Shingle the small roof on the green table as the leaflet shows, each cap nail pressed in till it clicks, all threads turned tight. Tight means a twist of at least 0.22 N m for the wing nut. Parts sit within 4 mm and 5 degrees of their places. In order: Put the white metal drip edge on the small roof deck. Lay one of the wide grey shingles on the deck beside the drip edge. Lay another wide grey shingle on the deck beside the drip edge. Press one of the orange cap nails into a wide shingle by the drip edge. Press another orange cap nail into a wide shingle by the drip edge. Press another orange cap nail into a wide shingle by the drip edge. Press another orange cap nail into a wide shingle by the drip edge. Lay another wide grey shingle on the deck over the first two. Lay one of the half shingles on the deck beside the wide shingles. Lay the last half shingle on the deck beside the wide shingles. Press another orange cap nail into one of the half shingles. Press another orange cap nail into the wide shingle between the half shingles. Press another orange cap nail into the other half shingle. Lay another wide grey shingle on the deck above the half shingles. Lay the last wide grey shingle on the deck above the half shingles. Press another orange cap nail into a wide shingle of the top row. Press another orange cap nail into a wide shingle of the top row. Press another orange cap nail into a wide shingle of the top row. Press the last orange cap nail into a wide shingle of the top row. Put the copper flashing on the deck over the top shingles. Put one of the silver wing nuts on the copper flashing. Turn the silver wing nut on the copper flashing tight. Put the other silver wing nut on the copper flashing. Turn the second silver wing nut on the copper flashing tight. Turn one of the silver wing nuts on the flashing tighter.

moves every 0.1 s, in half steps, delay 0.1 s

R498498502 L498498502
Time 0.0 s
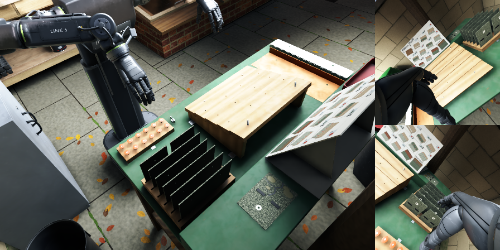C550 R454628391500600500567500426081t513490603i518589604m503590605r489590602l476588586e362579398 L507628484500600500433500574081t513510603i518411604m503410605r489410602l476412586e502593576

R498496502 L498496502
R498488502e502490500 L498488502e500486498
R498474502e502476500 L498474502e500474498
R498460502e502462500 L498460502e500458498
R496448501e502454500 L496448501e500450498
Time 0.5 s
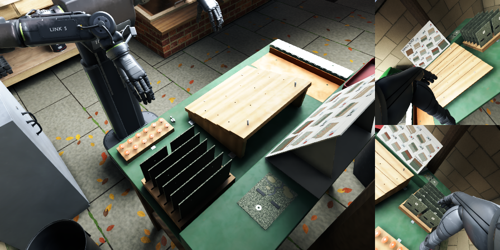C550 R454624391500600500567500426081t513490603i518589604m503590605r489590602l476588586e362575398 L508625484500600500433500574081t513510603i518411604m503410605r489410602l476412586e502589576

R496440499e500450500 L496440501e501446496
R498438500e502448500 L498438500e501444496
R498442500e502448500 L498442500e501446496
R498450502e502450500 L498448500e500448498
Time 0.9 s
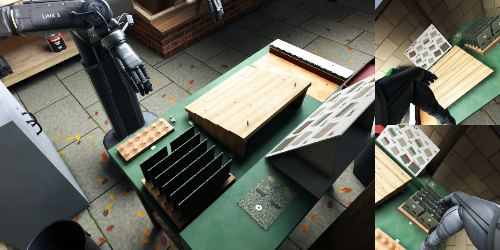C550 R454615391500600500567500426081t513490603i518589604m503590605r489590602l476588586e362567398 L507616484500600500433500574081t513510603i518411604m503410605r489410602l476412586e502580576

R498454502e502452498 L498452502e500450498
R498448502e502450498 L498446502e500446498
R498444502e502448498 L498444502e500444498
R496446501e502446500 L498446502e500444498
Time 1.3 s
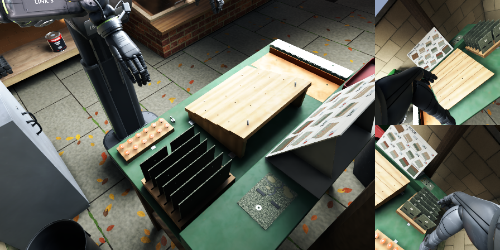C550 R454606391500600500567500426081t513490603i518589604m503590605r489590602l476588586e362558398 L508606484500600500433500574081t513510603i518411604m503410605r489410602l476412586e502572576

R496446501e502448500 L498446502e500446498
R496450501e502450500 L498450502e500448498
R498448502e502450500 L498448502e500448498
R498448502e502450498 L496448501e500448498
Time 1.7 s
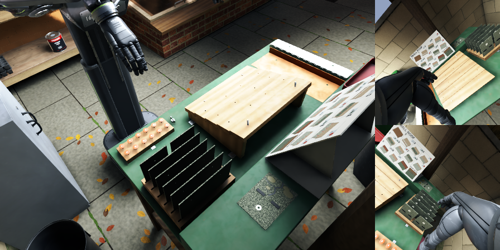C550 R454597391500600500567500426081t513490603i518589604m503590605r489590602l476588586e362549398 L508597484500600500433500574081t513510603i518411604m503410605r489410602l476412586e502563576

R498446502e502448498 L496446501e500446498
R498446502e502448498 L496446501e500444498
R496446499e502448500 L498446502e500444498
R498448500e502450500 L498446502e500446498
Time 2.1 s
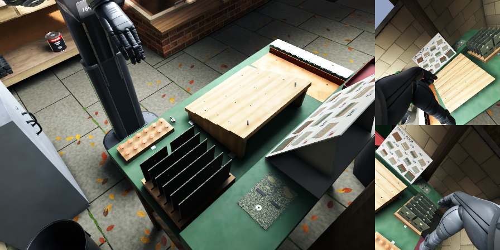C550 R454588391500600500567500426081t513490603i518589604m503590605r489590602l476588586e362540398 L507588484500600500433500574081t513510603i518411604m503410605r489410602l476412586e502554576

R498450502e502450500 L498448500e500448498
R498458502e502454498 L498456500e502452498
R498468502e503462497 L498470502e502460498
Re503478497 L498484502
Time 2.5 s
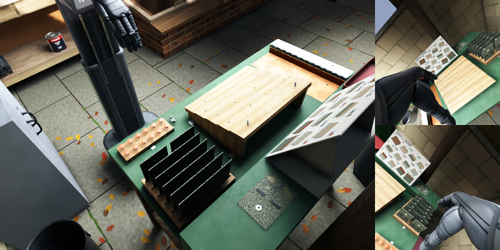C550 R454581391500600500567500426081t513490603i518589604m503590605r489590602l476588586e362532398 L508581484500600500433500574081t513510603i518411604m503410605r489410602l476412586e502546576

hold
hold
hold
L496496501 B501502500
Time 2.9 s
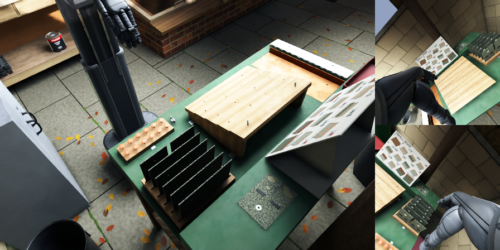C550 R454580391500600500567500426081t513490603i518589604m503590605r489590602l476588586e362531397 L508581484500600500433500574081t513510603i518411604m503410605r489410602l476412586e502545576

B505508500
B511516499
B518525499
B523533499
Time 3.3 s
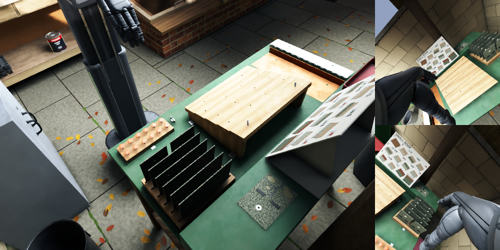C550 R461580392500600500567500425081t513490603i518589604m503590605r489590602l476588586e370531398 L515580484500600500433500575081t513510603i518411604m503410605r489410602l476412586e509544577

R511500505 B528540499
B532546499
B535551498
B537555498
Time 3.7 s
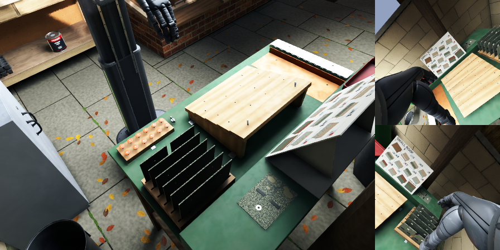C550 R483580394500600500566500425081t513490603i518589604m503590605r489590602l476588586e392531401 L537580486500600500434500575081t513510603i518411604m503410605r489410602l476412586e532545579

B539557498
B540558498
B540557498
B538556499
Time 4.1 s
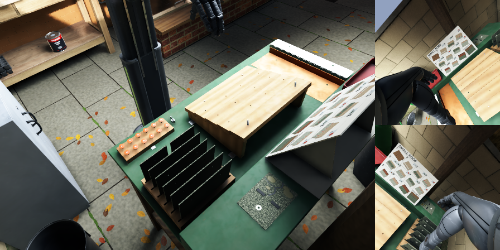C550 R511580398500600500566500425081t513490603i518589604m503590605r489590602l476588586e420531405 L566580490500600500434500575081t513510603i518411604m503410605r489410602l476412586e561545582

B536552499
B533548498
B529542498
B524535499
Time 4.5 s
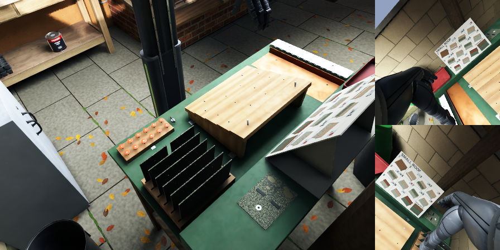C550 R538580401499600500566500425081t513490603i518589604m503590605r489590602l476588586e443531408 L593581492499600500434500575081t513510603i518411604m503410605r489410602l476412586e586545585

B519527500
B513519500
B507511499
hold
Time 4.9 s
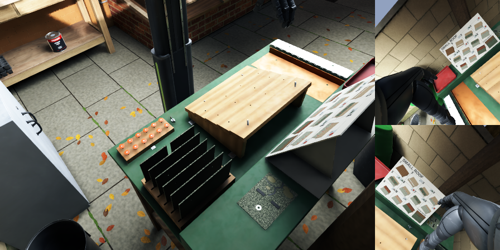C550 R546580401499600500566501424081t513490603i518589604m503590605r489590602l476588586e453531409 L602581493499600500434500576081t513510603i518411604m503410605r489410602l476412586e597544586

hold
hold
hold
hold
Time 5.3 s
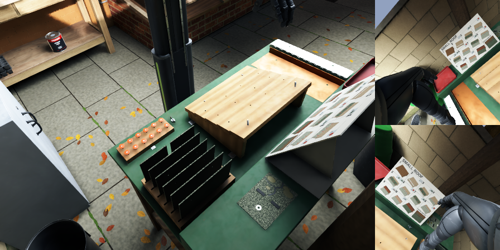C550 R545580401500600500566500424081t513490603i518589604m503590605r489590602l476588586e454531409 L600580493500600500435500576081t513510603i518411604m503410605r489410602l476412586e597545586

hold
hold
hold
hold
